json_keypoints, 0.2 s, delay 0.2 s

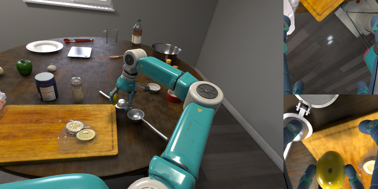R 537 -303 1032, 9 19 -98, -34 93 15, 82, tips 0 -57 123, 56 0 123, 0 39 123, -39 0 123. L 351 188 1210, 0 0 -100, 0 -100 0, 126, tips 0 73 123, 73 0 123, 0 -73 123, -73 0 123. Camera -46 -190 1487, 77 -28 -57, -25 -96 13
{"right": {"points": [526.4, -326.3, 1149.2, 554.5, -350.2, 1024.2, 519.6, -255.8, 1039.8], "thumb": [0.0, -56.6, 122.9], "index": [55.9, 0.0, 123.0], "middle": [0.0, 38.6, 123.5], "ring": [-39.2, 0.0, 123.3]}, "left": {"points": [351.0, 188.3, 1330.4, 350.8, 115.0, 1210.5, 350.7, 261.1, 1210.3], "thumb": [0.0, 72.7, 123.1], "index": [72.8, 0.0, 123.1], "middle": [0.0, -72.8, 123.1], "ring": [-72.8, 0.0, 123.1]}}

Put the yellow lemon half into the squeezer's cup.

{"right": {"points": [486.5, -398.0, 1116.6, 533.2, -400.0, 995.7, 530.0, -309.2, 1032.7], "thumb": [0.0, -56.7, 122.9], "index": [55.6, 0.0, 123.2], "middle": [0.0, 34.8, 123.0], "ring": [-35.7, 0.0, 122.1]}, "left": {"points": [350.5, 188.2, 1330.5, 350.6, 115.0, 1210.5, 350.5, 261.1, 1210.4]}}
